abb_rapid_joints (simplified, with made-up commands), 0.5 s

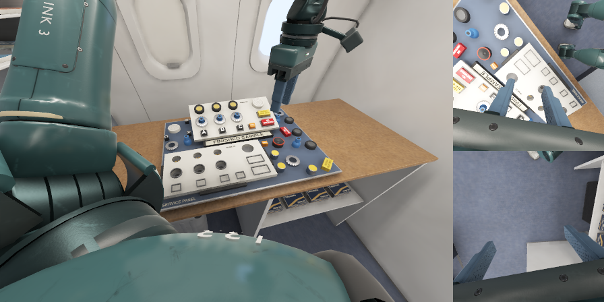R joints 101 108 -78 129 -79 109 -125, 243 -440 202, 1 0 -100, 53 85 0, 110. L joints 139 26 -126 91 -47 83 -47, 455 141 293, -1 0 -100, -100 9 1, 44. Torso joints 362. Base. Head 36 45. Camera 96 47 472, 58 41 -71, 58 -81 0
T_ROB_R: MoveAbsJ [100.9,108.1,-78.1,129.1,-78.6,108.9,-125.3], v10, fine, tool0;
T_ROB_R: g_MoveTo 110.0;
T_ROB_L: MoveAbsJ [139.1,26.5,-125.7,91.2,-46.8,83.3,-47.4], v10, fine, tool0;
T_ROB_L: g_MoveTo 44.2;
Set_torso [361.8];
Set_base [0.0,0.0,0.0];
Set_head [35.6,45.0];

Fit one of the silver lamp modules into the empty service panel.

T_ROB_L: MoveAbsJ [129.9,27.6,-126.6,91.0,-54.2,76.9,-2.4], v200, fine, tool0;
Set_base [-0.1,-0.2,0.0];
